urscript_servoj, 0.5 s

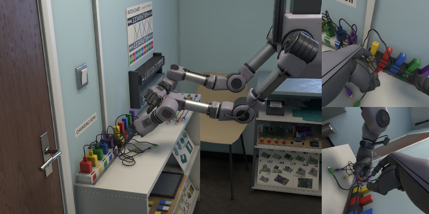R joints 38 -13 67 58 -68 -98, 677 47 147, 54 48 -69, -9 85 52, 6, tips 21 28 125, 22 65 125, 5 34 76, -11 33 67, -26 33 61. L joints 31 -10 69 7 -51 48, 704 110 74, 27 -68 -68, -86 -49 14, 0, tips 15 -37 108, 22 -59 110, 5 -44 67, -12 -42 59, -27 -39 54. Torso joints 457. Base. Camera 319 1753 785, 16 -93 -34, -99 -16 -3
servoj([0.6673, -0.2183, 1.1723, 1.0063, -1.1872, -1.7056]) # right
rq_move(239) # right
set_thumb([0.021, 0.028, 0.125]) # right
set_index([0.022, 0.065, 0.125]) # right
set_middle([0.005, 0.034, 0.076]) # right
set_ring([-0.011, 0.033, 0.067]) # right
set_little([-0.026, 0.033, 0.061]) # right
servoj([0.5364, -0.1711, 1.2006, 0.1195, -0.8832, 0.8419]) # left
rq_move(255) # left
set_thumb([0.015, -0.037, 0.108]) # left
set_index([0.022, -0.059, 0.110]) # left
set_middle([0.005, -0.044, 0.067]) # left
set_ring([-0.012, -0.042, 0.059]) # left
set_little([-0.027, -0.039, 0.054]) # left
set_torso([0.457])
set_base([0.000, 0.000, 0.0000])

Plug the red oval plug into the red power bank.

set_ring([-0.010, 0.033, 0.067]) # right
set_little([-0.026, 0.033, 0.060]) # right
servoj([0.5261, -0.1604, 1.2443, 0.3614, -0.8605, 0.6910]) # left
rq_move(254) # left
set_thumb([0.016, -0.040, 0.107]) # left
set_index([0.022, -0.055, 0.108]) # left
set_middle([0.005, -0.044, 0.065]) # left
set_little([-0.027, -0.039, 0.053]) # left
set_base([0.000, 0.000, -0.0001])
